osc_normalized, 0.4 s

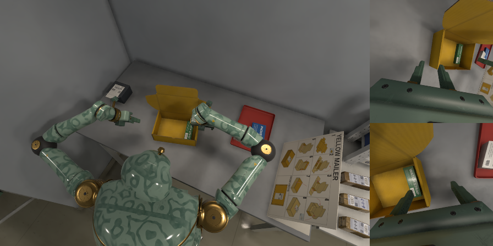R 570 -154 133, 24 -1 -97, -3 -100 0, 94. L 529 208 167, 33 -42 -84, -8 -90 42, 35. Base. Camera 57 -181 1029, 50 12 -86, 17 -98 -4

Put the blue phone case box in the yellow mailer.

[0.055, -0.586, -0.027, 0.001, 0.002, -0.057, -0.78, 0.000, 0.000, 0.000, 0.000, 0.000, 0.000, 0.37, 0.000, 0.000, 0.000]
